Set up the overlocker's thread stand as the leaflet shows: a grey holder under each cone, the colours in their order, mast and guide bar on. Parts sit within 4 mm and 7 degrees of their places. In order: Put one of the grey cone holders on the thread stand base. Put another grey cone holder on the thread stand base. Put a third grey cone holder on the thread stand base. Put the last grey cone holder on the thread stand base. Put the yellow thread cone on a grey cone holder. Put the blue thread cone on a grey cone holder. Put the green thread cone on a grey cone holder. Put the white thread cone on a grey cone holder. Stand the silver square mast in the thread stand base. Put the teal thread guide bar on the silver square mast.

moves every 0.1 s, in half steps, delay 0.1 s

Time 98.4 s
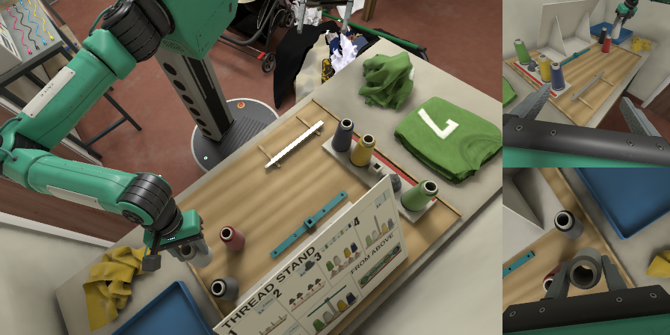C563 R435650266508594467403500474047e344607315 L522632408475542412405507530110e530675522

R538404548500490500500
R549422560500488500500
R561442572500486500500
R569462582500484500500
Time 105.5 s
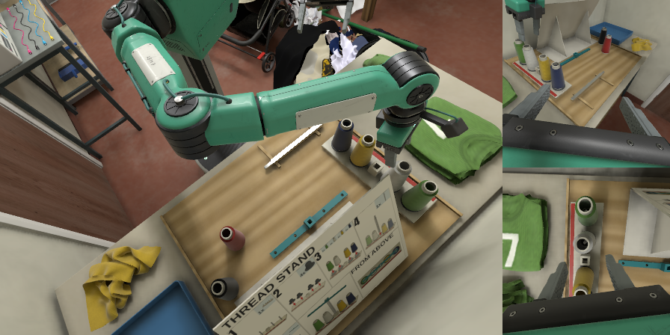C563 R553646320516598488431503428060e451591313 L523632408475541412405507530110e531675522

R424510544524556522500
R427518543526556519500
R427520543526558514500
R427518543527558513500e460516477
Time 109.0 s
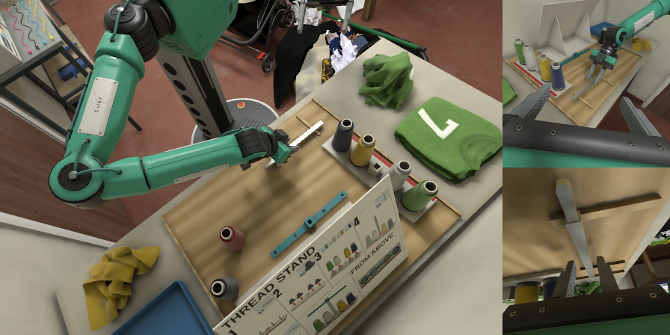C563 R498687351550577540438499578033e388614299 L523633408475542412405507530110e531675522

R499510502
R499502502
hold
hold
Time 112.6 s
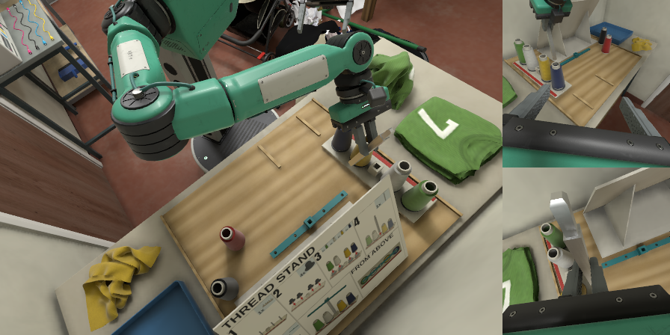C563 R541639317529578445412500453013e441582309 L523632408475541412405507530110e531674522

R546514520481476485500
R523530512489486491500
R508524505
R501508503
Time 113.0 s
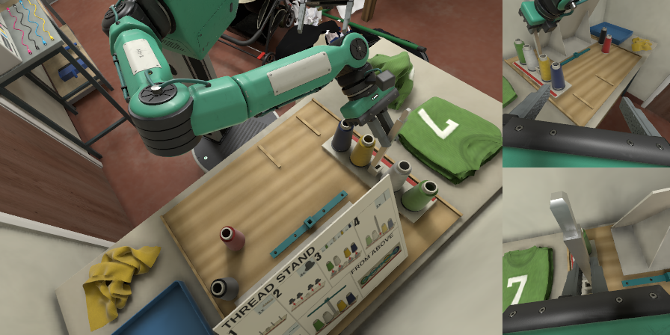C563 R552642321548565441422500437013e446585311 L523633408475541412405507530110e531674522

hold
hold
hold
R499498502
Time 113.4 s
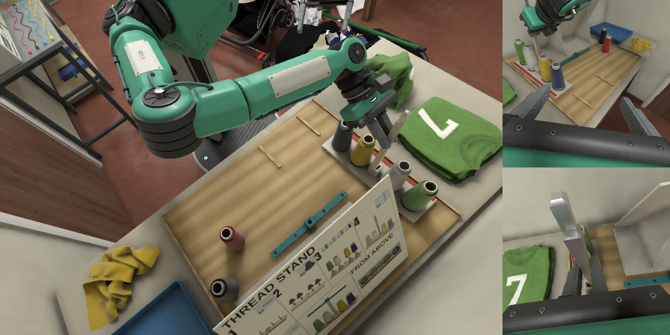C563 R552643321548565441422500437013e446585311 L523632408475541412405507530110e531674522

R504502505
R512508510
R513514513498500499500e525504513
R510516511
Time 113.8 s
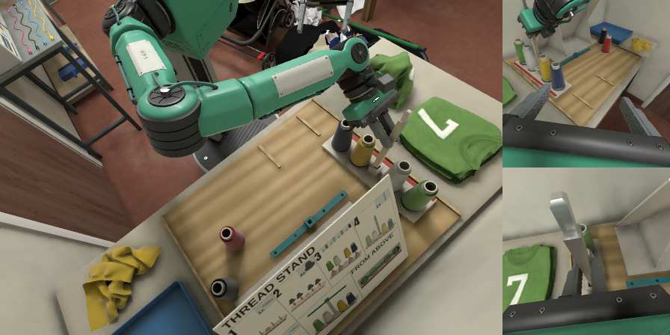C563 R554645323548565441422500437013e448586312 L523633408475541412405507530110e531674522

R504510505
R499504502
hold
hold
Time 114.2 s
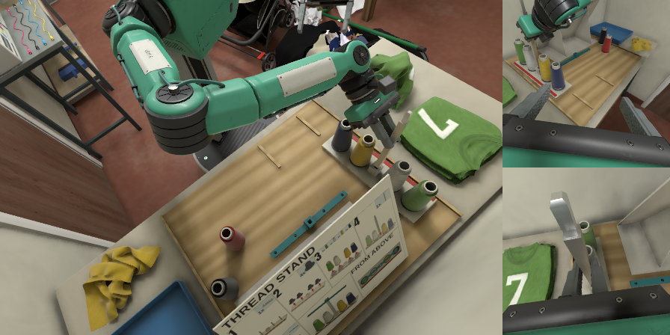C563 R555647323548564441422500437013e450587313 L523632408475541412405507530110e531675522

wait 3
R497498501
R496498500
hold
hold
R499496502
hold
R499502502
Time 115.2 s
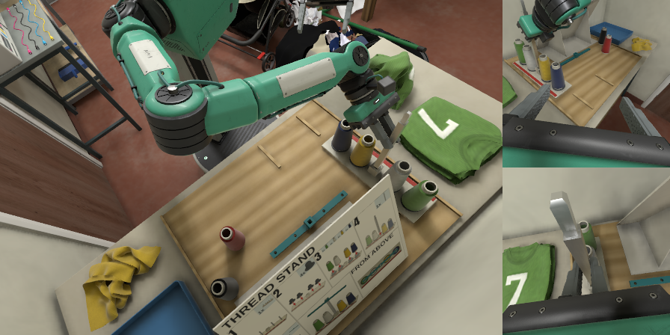C563 R555647323548564441422500437013e449587312 L523633408475541412405507530110e531675522

R498506503502502501500
R498510503
R499510502
R499516502
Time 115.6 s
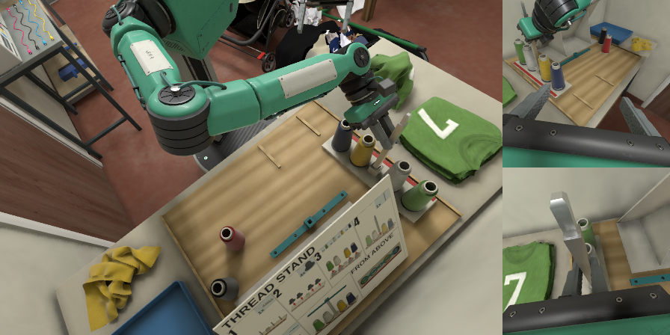C563 R555649323547565440422500438013e450588313 L523633408475541412405507530110e531675522

R498522503
R496524502
R497522501
R497518501
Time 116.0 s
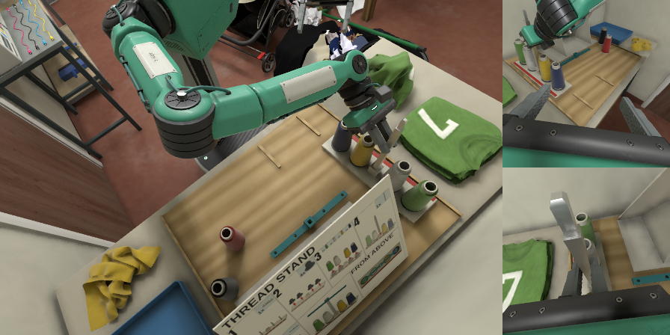C563 R555654323547565440422500438013e451591313 L523633408475541412405507530110e531675522

R497512501
R498506503
hold
hold
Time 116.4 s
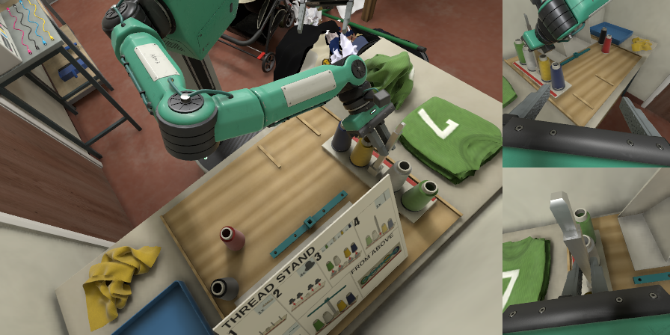C563 R555656323547565440422500438013e451592313 L523632408475541412405507530110e531675522

R497498501500500500520
hold
hold
hold
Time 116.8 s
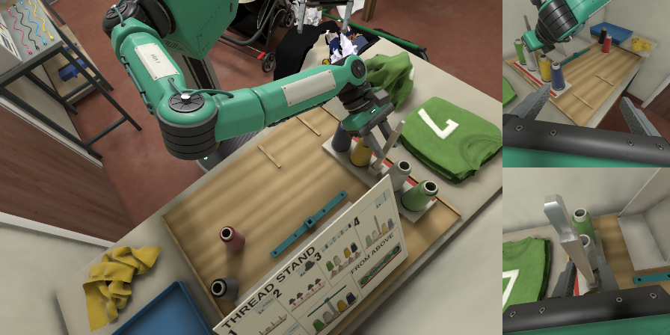C563 R555656323547565440422500438033e451592313 L523633408475541412405507530110e531675522

hold
hold
hold
R483482515
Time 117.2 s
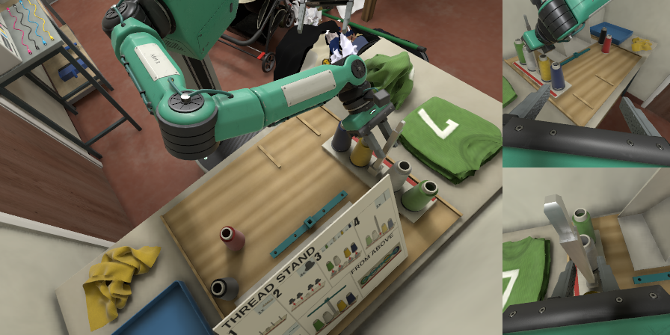C563 R555656323547565440422500438033e451592313 L523633408475541412405507530110e531675522

R466468528502500501500e489474498
R442470520505500503500e466472486
R425482499509500508500e445486472
R409496475512500510500e422498462
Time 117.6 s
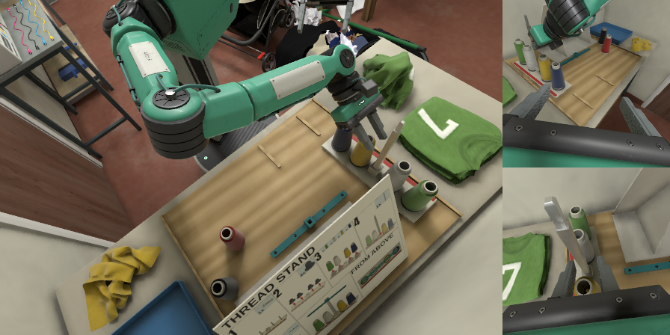C563 R544651327546568443422500438033e444587309 L523632408475541412405507530110e531675522

R401508458514502511500e405500458
R402516445516502512500e401508462
R412518437516500512500e397510467
R420522428516500512500e406516476
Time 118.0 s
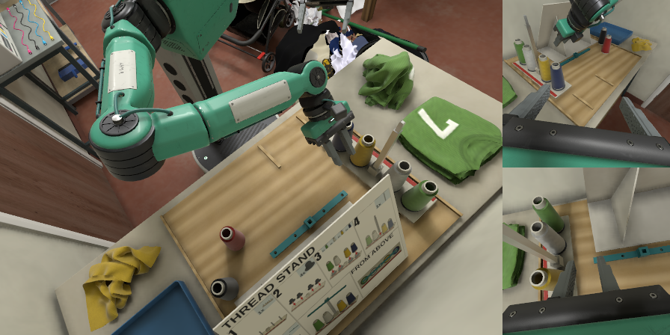C563 R524654316540577451422501438033e422588301 L522632408475541412405507530110e531675522

R428524423515500514500e410516481
R434528417514502511500e420516487
R441536417514502511500e436516492
R452554427512500510500
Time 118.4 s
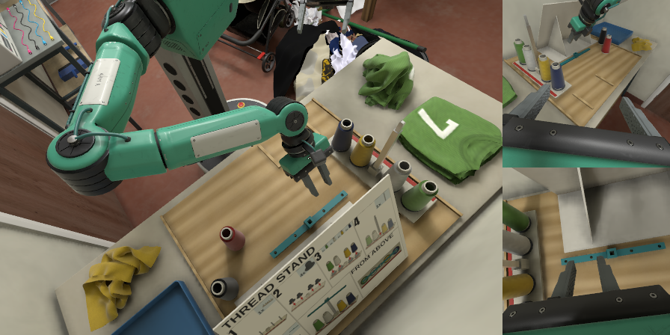C563 R510661298532586459421500439033e404592298 L522632408475541412405507530110e531675522

R461568442509500508500
R474568467
R489556488502500501500
R496530500
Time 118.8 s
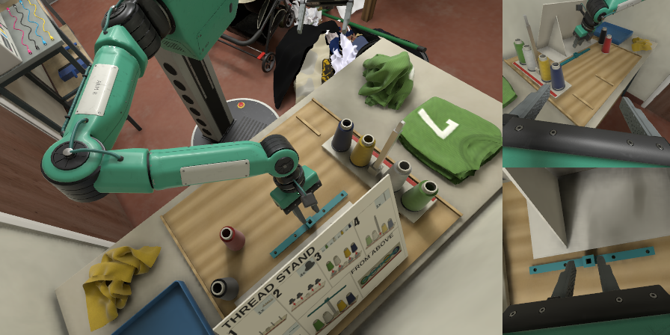C563 R504675289529589464421500438033e400597298 L522633408475542412405507530110e531675522

R499508502
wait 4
R501496503
hold
R500496504
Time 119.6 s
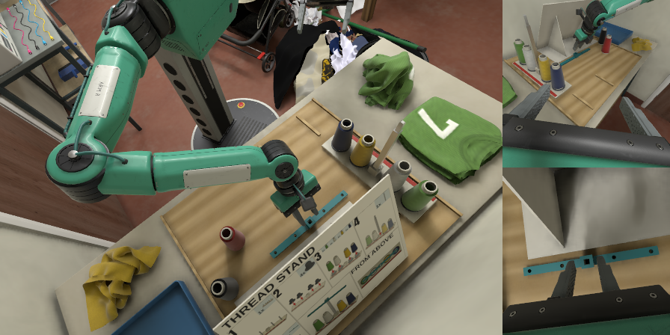C563 R504677289529589464421500438033e400598298 L522632408475542412405507530110e531675522

hold
hold
hold
R503514499500500500515
R504530498
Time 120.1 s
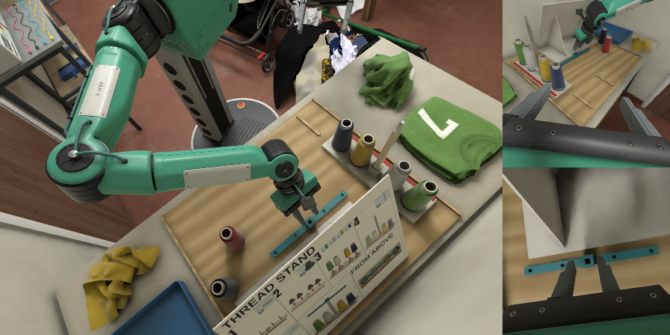C563 R504677289529589464421500438035e401598298 L522632408475542412405507530110e531675522

R506540494e523508501
R506538494
R504530498
R499522502
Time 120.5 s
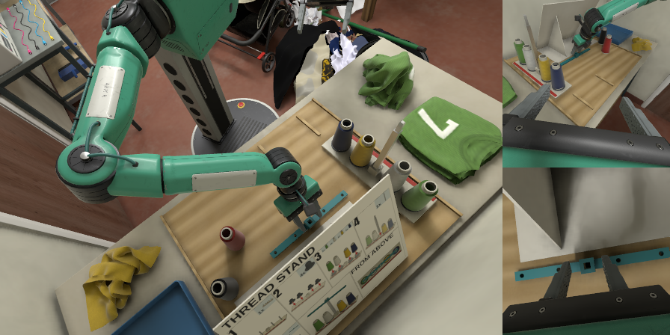C563 R506685288529589464421500438048e405600298 L523633408475542412405507530110e531675522

R498510503500498500500
hold
hold
hold
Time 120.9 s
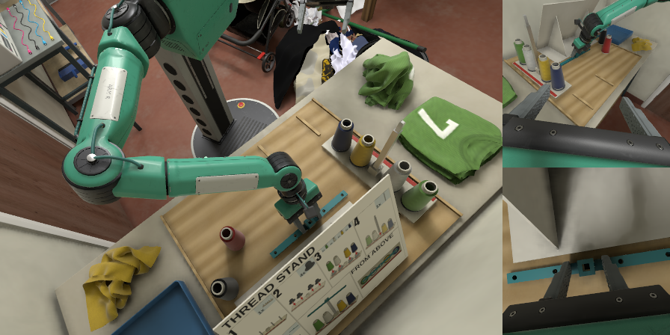C563 R505688288529589464422500438048e405601298 L522632408475542412405507530110e531675522

R501496503500500500460
R499498502500500500460
R499498502498500499464
R499498502
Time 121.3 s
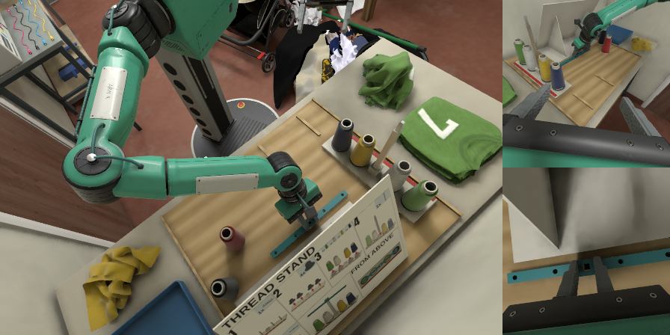C563 R506688288529589464422500438023e405601298 L522632408475542412405507530110e531675522

hold
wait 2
R499470502
R499438502
R499410502
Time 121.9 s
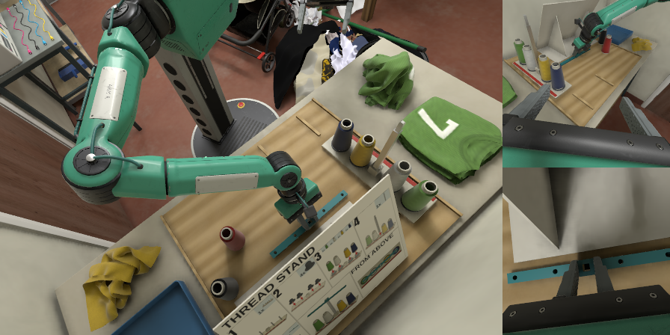C563 R506684288529588463422500438023e403599298 L523633408475542412405507530110e531675522

R499394502e485464502
R501386503e491460503
R502386501e491464503
R500388500e492466505
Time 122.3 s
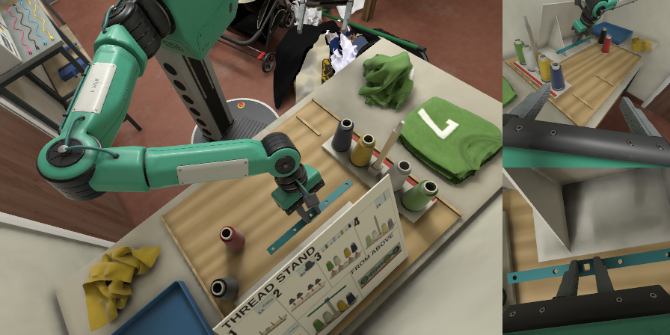C563 R506661288529588464422500438023e398592298 L522632408475541412405507530110e531675522

R499386502e497466505
R501386503e501466506
R504386505499498502500e506466506
R512388510499490502500e510466506
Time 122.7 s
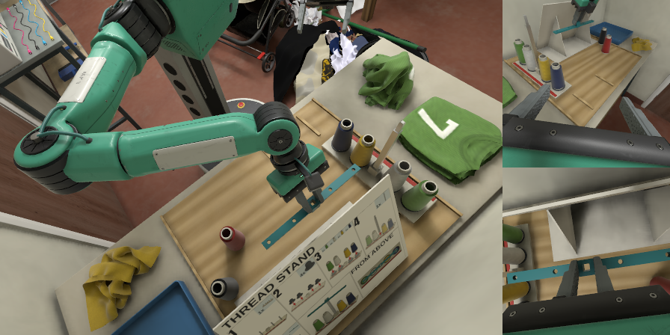C563 R506637288529589464422500438023e397584299 L522632408475541412405507530110e531675522

R522390517500480500500e515466507
R538404526500464500500e522470507
R550424537500450500500e532476506
R559452545500440500500e537486505
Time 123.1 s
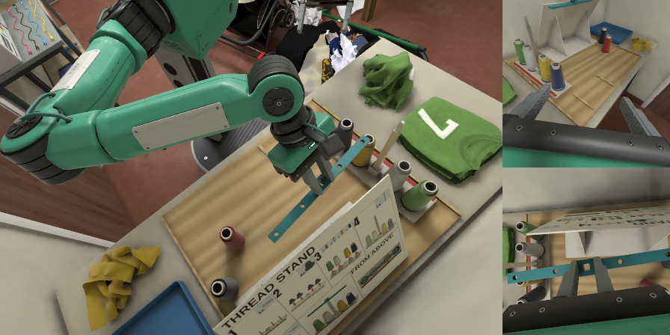C563 R512616292535589471436500423023e401578301 L522632408475542412405507530110e531674522

R564476548501438498500
R562492547501436498500
R561498549499436497500
R560502550499436497500
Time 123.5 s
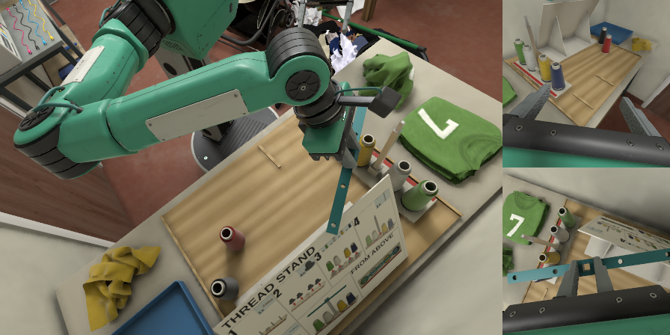C563 R526612302545589490478500402023e410578301 L523633408475542412405507530110e531675522

R559502549500436500500
R557502548500436500500
R557504548501436498500e571510515
R554506549501438498500
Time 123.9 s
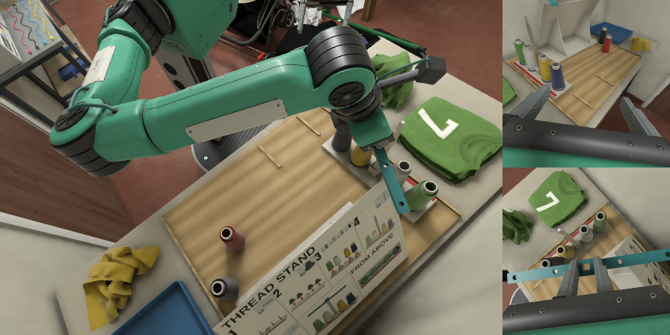C563 R539613312544589512526500403023e424581303 L523633408475542412405507530110e531675522

R551508547498440499500
R537516535498456499500
R522518521500472500500
R508512510
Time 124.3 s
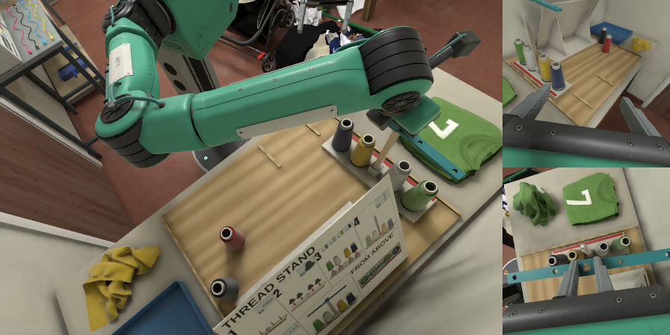C563 R549616320537589528560500420023e437584307 L523633408475541412405507530110e531675522

R500502504501496498500
hold
hold
R499498502
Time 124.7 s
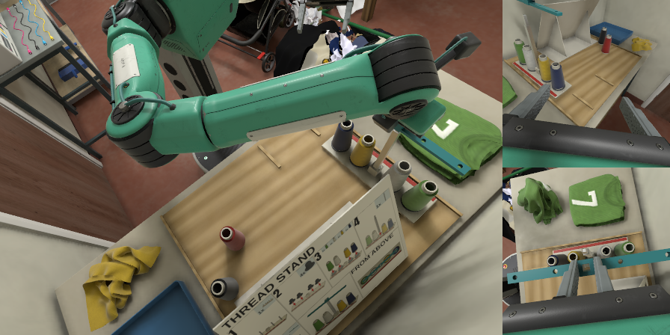C563 R549617320537588530563500422023e437584307 L522632408475541412405507530110e531675522

hold
hold
R497498501
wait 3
R507502512499500502500
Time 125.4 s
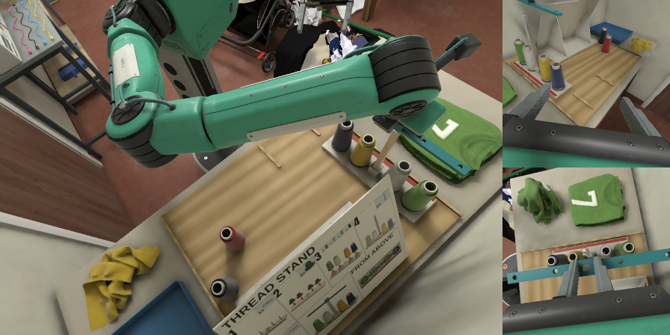C563 R549617320536588530563501422023e437584307 L523632408475541412405507530110e531675522

R515508521499498502500
R520510527499498502500
R520510525499498502500
R514512519
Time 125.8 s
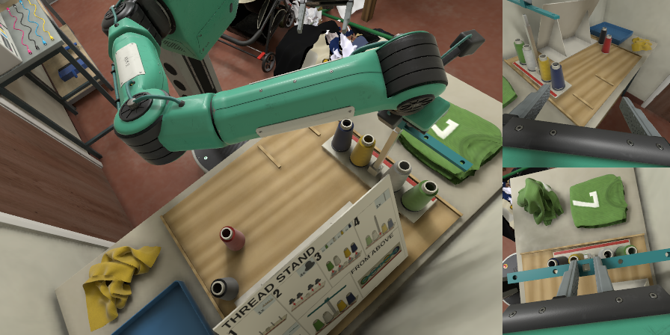C563 R553619324535589530563501423023e442585309 L523633408475541412405507530110e531675522

R507512512
R501508506
hold
hold
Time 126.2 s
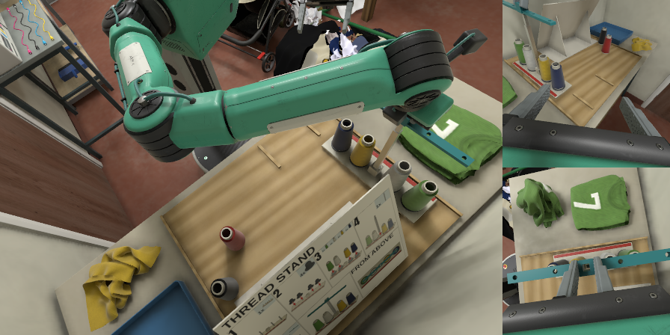C563 R555621326534589530564501423023e443586309 L523632408475541412405507530110e531675522

hold
R497502501500498500500
R497506501
R499510502
R499512502
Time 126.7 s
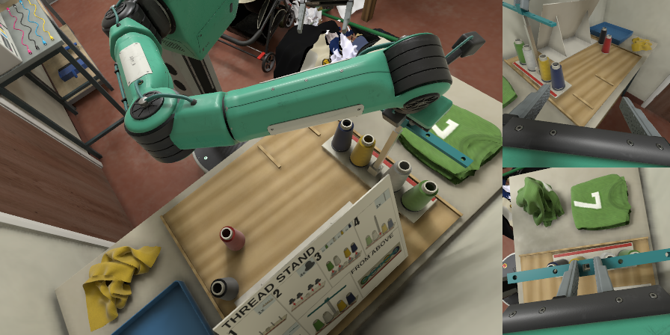C563 R555623326534589530564501423023e443587309 L523632408475541412405507530110e531675522

R497516501
R497520501
R496522502
R498522503
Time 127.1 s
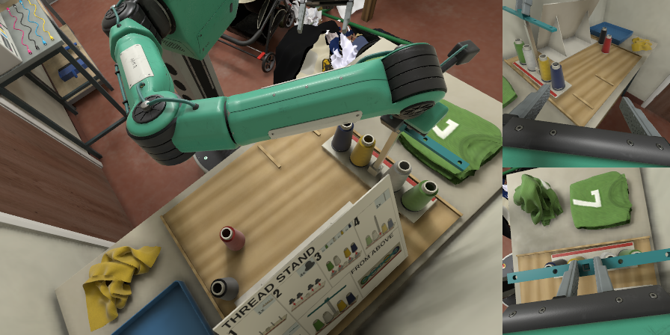C563 R555627326534589530564501423023e443589308 L523632408475541412405507530110e531675522

R499516502
R499512502
hold
hold
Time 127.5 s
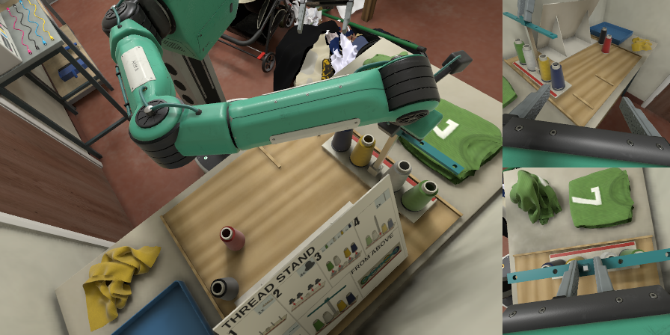C563 R555631326534589530564501423023e443590308 L523632408475541412405507530110e531675522

R497502501
hold
R497502501500500500519
hold
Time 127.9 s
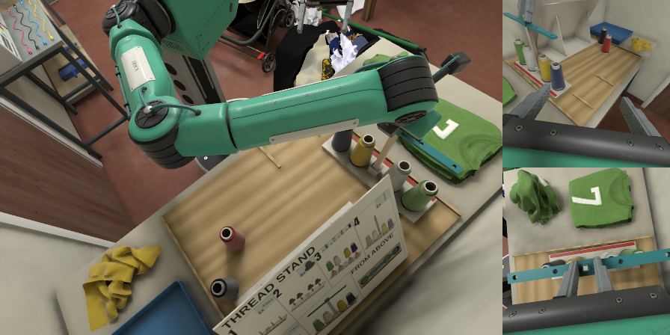C563 R555631326534589530564501423033e442590308 L523632408475541412405507530110e531675522

hold
hold
hold
hold
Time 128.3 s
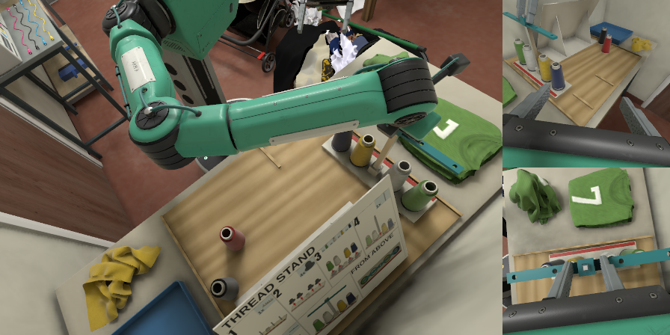C563 R555631326534589530564501423042e442590308 L523632408475541412405507530110e531675522

R499476502
R496456502e507474507
R481452500e493474500
R462458497
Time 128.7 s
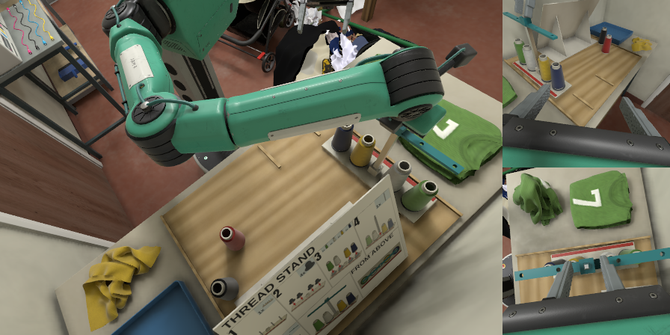C563 R553624326534589530564501423042e441586308 L523632408475541412405507530110e531674522

R437464488
R417468485
R408470484
R406472487
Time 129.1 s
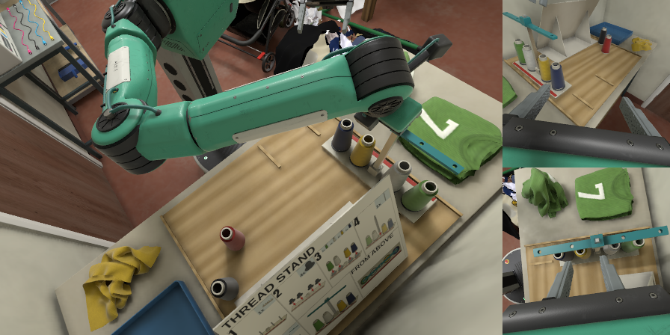C563 R538618323535589530564501423042e426585303 L522632408475541412405507530110e531675522

R408478488
R412482486
R427486489
R448490493
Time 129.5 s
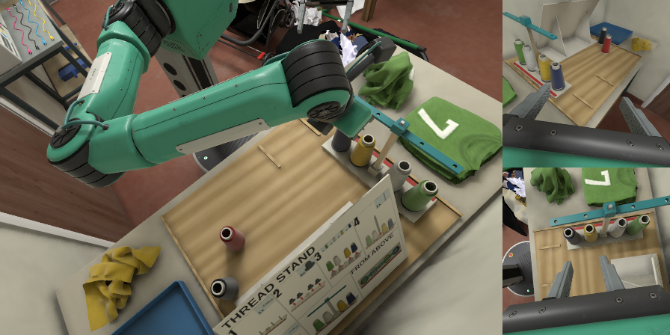C563 R519614320535589530564500423042e409586299 L522632408475541412405507530110e531675522

R474494500
hold
hold
R499498502
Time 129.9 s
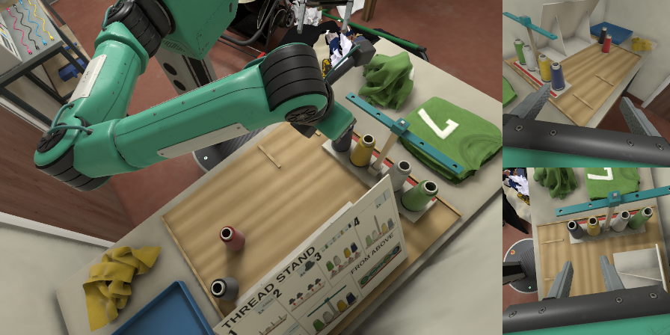C563 R516614319535589530564501423042e407586299 L523633408475542412405507530110e531674522

hold
hold
hold
R498498503
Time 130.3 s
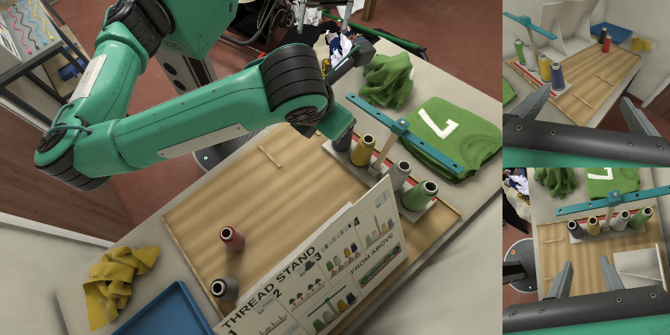C563 R516614319534589530564501423042e406586299 L522632408475542412405507530110e531674522

hold
hold
R499496502
hold
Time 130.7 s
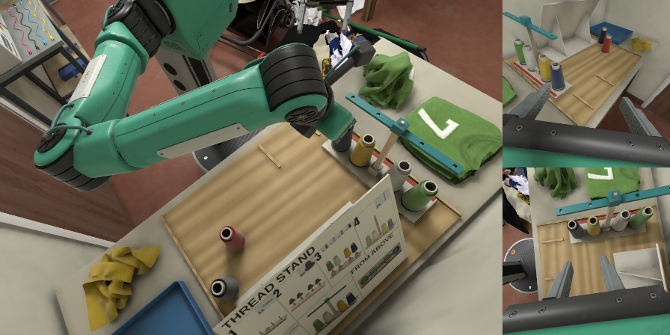C563 R516613319534589530564501423042e406586299 L522632408475542412405507530110e531674522

hold
hold
hold
hold
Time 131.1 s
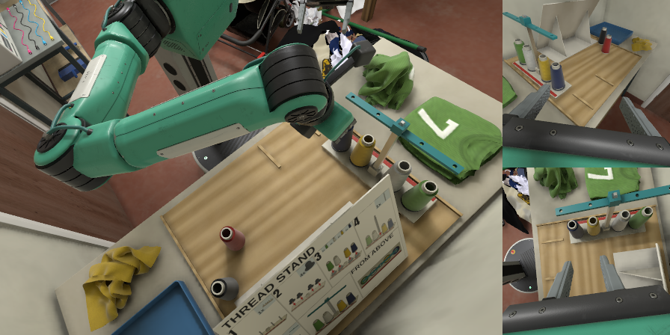C563 R516613319534589530564501423042e406586299 L522632408475542412405507530110e531674522

done
